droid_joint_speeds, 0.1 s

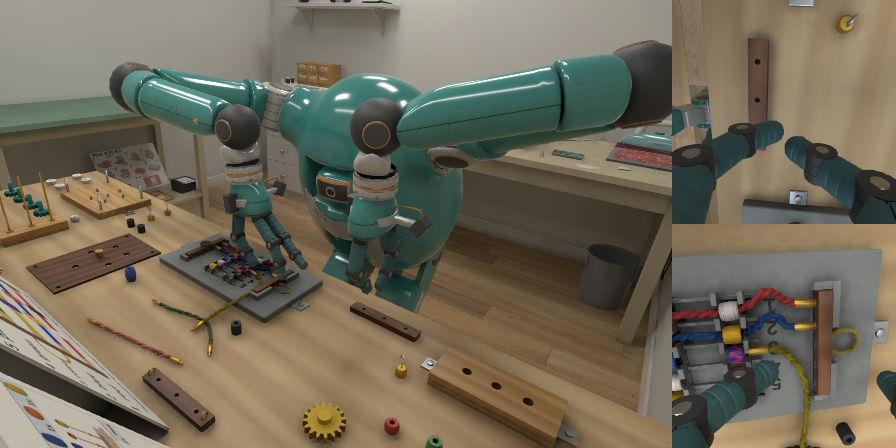R joints 124 47 -81 116 97 -75 6, 404 19 55, 1 14 -99, 1 99 14, 83, tips 0 -12 145, 12 102 130, -12 73 145. L joints 150 90 -114 131 -69 77 62, 381 243 93, -7 0 -100, 100 0 -7, 48, tips 0 9 145, 12 -9 146, -12 -103 128. Torso joints 356. Base. Camera 851 517 434, -73 -54 -42, -60 80 4

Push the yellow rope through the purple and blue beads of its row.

[-0.03, -0.09, -0.03, 0.00, -0.08, 0.04, 0.08, 0.32, 0.000, 0.000, 0.000, 0.000, 0.000, 0.000, 0.000, 0.019, -0.005, 0.00, 0.00, 0.00, 0.00, 0.00, 0.00, 0.00, 0.62, 0.000, 0.000, 0.000, 0.000, 0.000, 0.000, 0.000, 0.000, 0.000, 0.000, 0.000, 0.000, 0.00]
